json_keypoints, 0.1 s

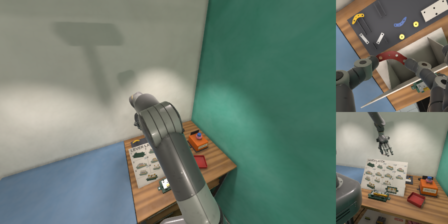R 687 215 325, 20 -5 -98, -29 -96 -1, 47, tips 0 -36 176, 30 96 176, 0 34 178, -30 102 174. Base. Camera 28 144 909, 82 -13 -56, -15 -99 0
{"arm": {"points": [663.3, 220.4, 442.7, 696.5, 246.8, 325.5, 677.4, 182.7, 324.8], "thumb": [0.0, -36.1, 175.7], "index": [30.3, 95.6, 176.2], "middle": [0.0, 34.1, 177.8], "ring": [-30.3, 101.6, 174.2]}, "base": [0.0, 0.0, 0.000]}

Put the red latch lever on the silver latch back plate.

{"arm": {"points": [611.0, 189.4, 464.2, 638.3, 211.3, 346.5, 628.5, 160.2, 346.2], "thumb": [0.0, -27.0, 173.4], "index": [30.3, 95.2, 176.3], "middle": [0.0, 20.4, 174.0], "ring": [-30.3, 107.5, 169.7]}}
